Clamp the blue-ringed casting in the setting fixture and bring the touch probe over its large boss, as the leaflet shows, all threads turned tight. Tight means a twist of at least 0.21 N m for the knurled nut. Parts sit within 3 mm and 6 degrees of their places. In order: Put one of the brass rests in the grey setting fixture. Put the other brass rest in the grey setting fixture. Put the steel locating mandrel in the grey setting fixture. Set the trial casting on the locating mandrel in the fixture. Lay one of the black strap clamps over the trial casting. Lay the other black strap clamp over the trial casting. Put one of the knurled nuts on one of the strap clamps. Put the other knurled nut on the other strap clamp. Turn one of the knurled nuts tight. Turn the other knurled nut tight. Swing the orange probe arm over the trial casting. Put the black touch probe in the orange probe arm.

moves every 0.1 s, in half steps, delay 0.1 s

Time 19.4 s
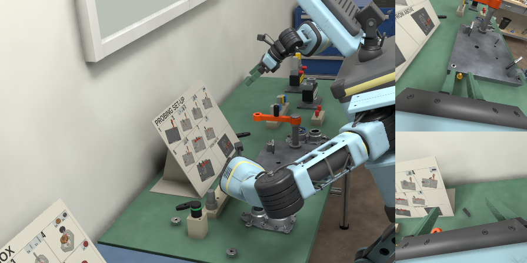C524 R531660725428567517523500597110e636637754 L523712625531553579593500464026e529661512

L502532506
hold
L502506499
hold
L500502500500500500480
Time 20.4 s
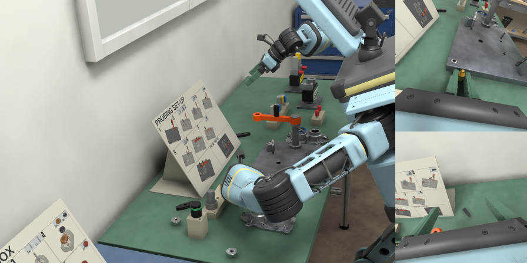C524 R531660725428567517523500597110e636637754 L523719627531553579593500464014e528665515

L500470500494498502500
L497478499483494507500
L496494495474492511500e479434517
L495502493468490511500
L493502492466488512500
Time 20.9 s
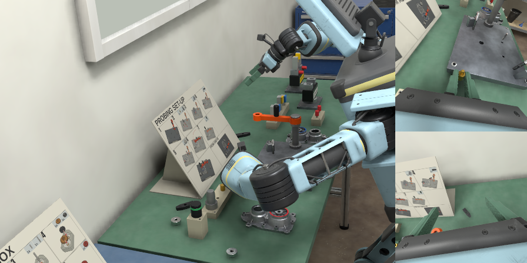C524 R531660725428567517523500597110e636637754 L523715626525562574595500468014e526655516

L494502492465488510500
L494502492465488510500
L494502492465488510500
L494500492467488509500e487450548
L494500492466488507500e489452552
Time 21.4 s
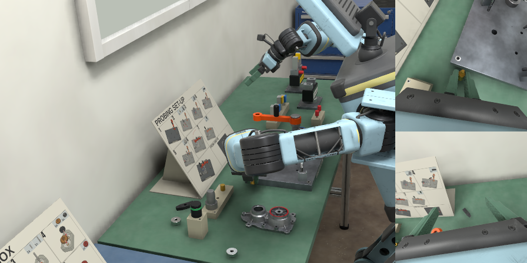C524 R531660725428567517523500597110e636637754 L522716624512584553598500478014e521639526

L496500491466488506500
L496500491466488506500
L496500491466488507500
L498500490466490506500
L498502490465490504500
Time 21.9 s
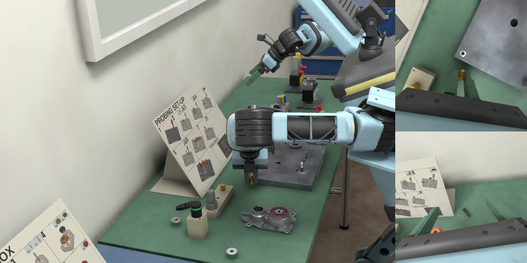C524 R531660725428567517523500597110e636636754 L521716622503597525599500489014e518628540

L498502490465488504500
L501502491464488502500e503480570
L501502491466490501500
L498502490466490501500
L500502489466488501500
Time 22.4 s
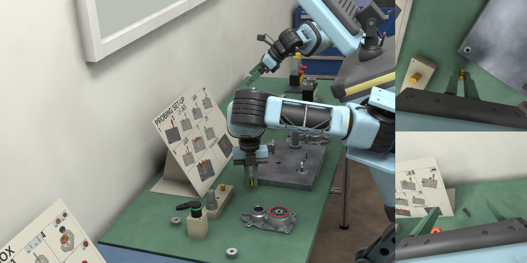C524 R531660725428567517523500597110e636637754 L521716619501600492600499500014e518623558

L501500491465488499500
L501500491465488499500
L501500491465490499500
L501502491467490498500
L501504493471490497500
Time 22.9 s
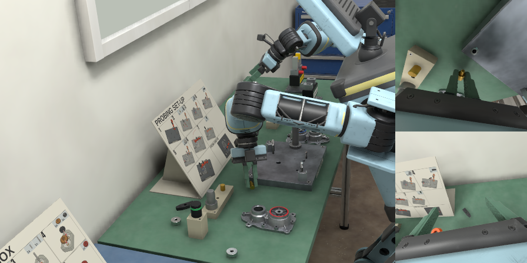C524 R531660725428567517523500597110e636637754 L521717617505592461599499511014e520625574

L502514495482494499500e502532525
L501522497493498499500e495536504
L500516500e496526500
L500506500500500500512
hold
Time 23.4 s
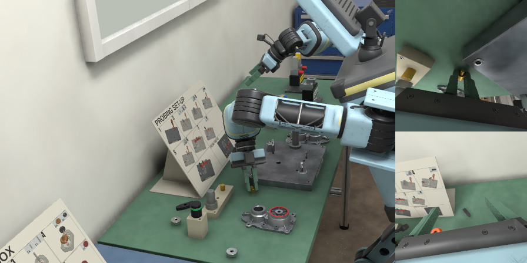C524 R531660725428567517523500597110e636637754 L521720615509585448599499516014e520633580

L500500500
hold
L500496500
L500482500
L500468500503500501500
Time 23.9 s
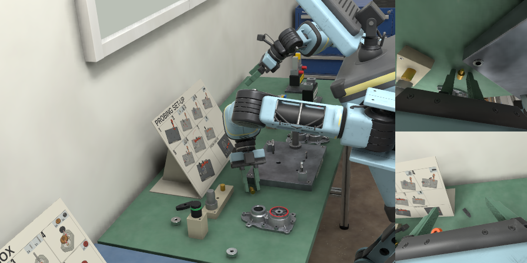C524 R531660725428567517523500597110e636637754 L521720615509585448599499516026e520633580

L501466497512500502500
L500472496520500502500
L499484492529500503500
L501494491534500503500
L501498491536500505500
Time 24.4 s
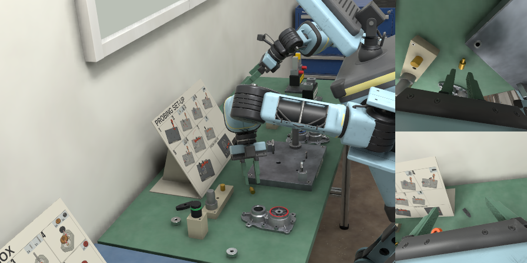C524 R531660725428567517523500597110e636637754 L521713615507592460599499515026e519626570

L499498492536500505500
L501498491536500505500
L501498493536500504500
L501498493536500503500e506500424
L501496493536500503500
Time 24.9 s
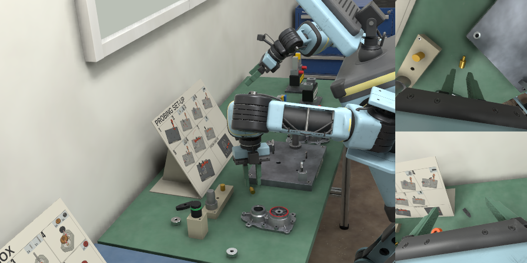C524 R531660725428567517523500597110e636637754 L522712612501600493599500515026e518624548

L499494492536500504500
L499494492536500505500
L501496491536500504500
L501494493536498504500
L501494493536498503500
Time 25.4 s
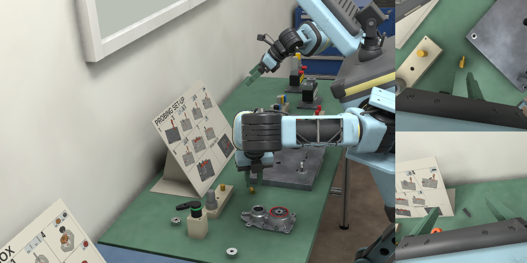C524 R531660725428567517523500597110e636637754 L522711610496596527599499515026e522628526

L501492493536500503500
L501492491535500505500e535528432
L501492491535500505500e538526430
L503490490536500504500e542530435
L503490490536500505500e545536441
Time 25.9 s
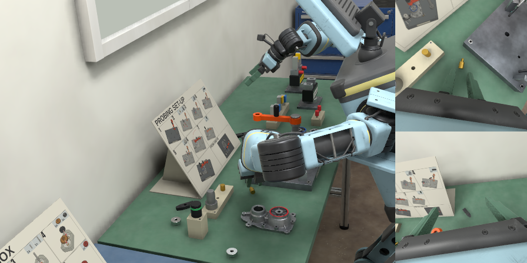C524 R531660725428567517523500597110e636637754 L522709608492582557599499516026e531636506

L503492490536500504500e546540444
L501490493535500505500e543536452
L501492493528500504500e534526467
L500494494518500501500
L498496496509500501500
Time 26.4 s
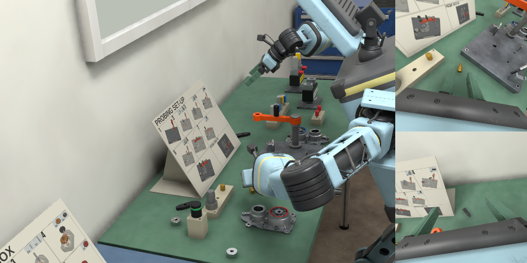C524 R531660725428567517523500597110e636637754 L522706606488560579599500516026e543645493

hold
hold
L500516515500498500500
L498532531500496500500
L494546548502496499500
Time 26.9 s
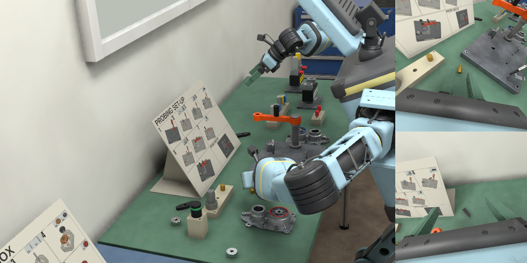C524 R531660725428567517523500597110e636637754 L522707606487557581599500516026e543646492

L492548553502496499500
L496544536
L497534514500498500500
L499520503
L500506500
